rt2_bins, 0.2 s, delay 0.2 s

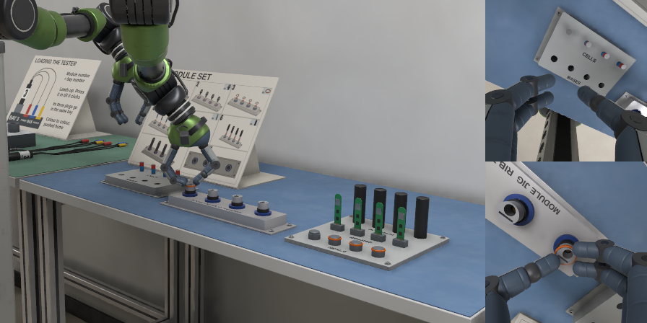R 454 55 47, -1 -5 -100, -71 70 -3, 12, tips 0 -15 130, 12 15 132, -12 14 131. L 486 301 167, -1 0 -100, 43 -90 0, 26, tips 0 22 145, 12 -21 147, -12 -21 147. Base. Camera -533 -1002 388, 72 66 -20, 68 -73 2

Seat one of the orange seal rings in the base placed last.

0 128 128 128 128 128 128 207 128 124 128 128 132 128 128 132 128 128 128 128 128 128 128 203 128 128 128 128 128 128 128 128 128 128 128 128
